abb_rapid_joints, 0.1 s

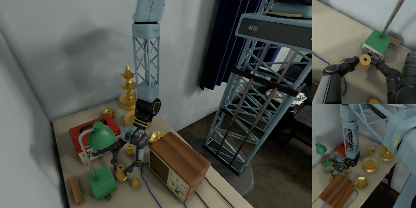R joints 28 82 6 99 -45 -44 79, 746 -126 832, 68 29 -67, 44 -89 7, 26, tips 0 -25 176, 30 121 160, 0 24 178, -30 125 157. Torso joints 814. Camera 862 206 1415, -51 -61 -61, -78 62 4
MoveAbsJ [27.8,82.5,5.7,98.6,-45.3,-44.3,78.5], vmax, fine, tool0;
g_MoveTo 26.3;
Set_thumb [0.0,-25.2,175.8];
Set_index [30.3,121.0,160.3];
Set_middle [0.0,24.5,177.8];
Set_ring [-30.3,124.6,157.0];
Set_torso [814.3];

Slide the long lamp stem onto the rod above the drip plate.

MoveAbsJ [27.7,82.5,5.7,98.6,-45.3,-44.3,78.5], vmax, fine, tool0;
g_MoveTo 18.5;
Set_thumb [0.0,-20.2,175.8];
Set_index [30.3,124.8,156.6];
Set_middle [0.0,20.5,177.8];
Set_ring [-30.3,125.0,157.3];
